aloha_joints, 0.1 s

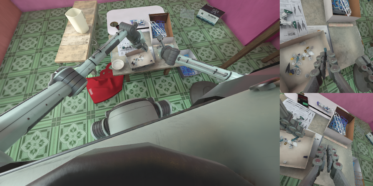R joints 5 51 -36 116 -11 -60 57, 569 -306 151, 81 -20 -55, -7 -97 25, 3. L joints 49 -5 -61 60 46 -58 46, 621 -222 124, 26 -51 -82, -16 -86 48, 4. Torso joints 26. Camera 121 -17 627, 34 -11 -93, -31 -95 0
[0.851, -0.084, -1.071, 1.055, 0.800, -1.009, 0.811, 0.03, 0.087, 0.887, -0.635, 2.032, -0.194, -1.054, 0.987, 0.03, 0.026]

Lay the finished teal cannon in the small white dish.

[0.862, -0.084, -0.971, 0.963, 1.016, -1.083, 0.713, 0.00, 0.041, 0.837, -0.745, 2.071, -0.528, -1.013, 0.939, 0.00, 0.027]
